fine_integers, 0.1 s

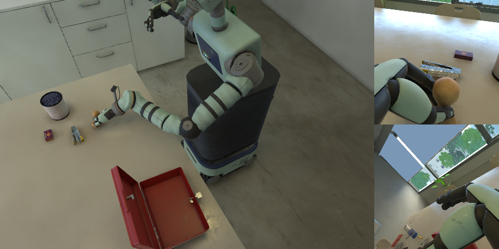R 400 133 505, 3 100 -2, 100 -3 -2, 81, tips 13 -10 103, 18 89 104, 3 90 105. L 699 -35 40, 42 -64 -65, -84 -54 0, 10, tips 13 -24 105, 18 -45 106, 3 -47 105. Camera 677 796 907, -29 -55 -78, -89 47 0
39967,13270,50520,-12627,-11937,-12065,8060,1259,-1032,10330,1784,8896,10429,338,8961,10529,69885,-3534,3955,22308,-12125,10306,958,1268,-2392,10466,1817,-4515,10579,340,-4705,10464

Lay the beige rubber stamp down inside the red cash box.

39965,13270,50534,-12623,-11945,-12065,8060,1258,-1031,10331,1784,8896,10429,337,8961,10529,69796,-2947,7072,22606,-12735,9758,0,1395,-3799,10082,1715,-3632,10231,358,-4466,10373
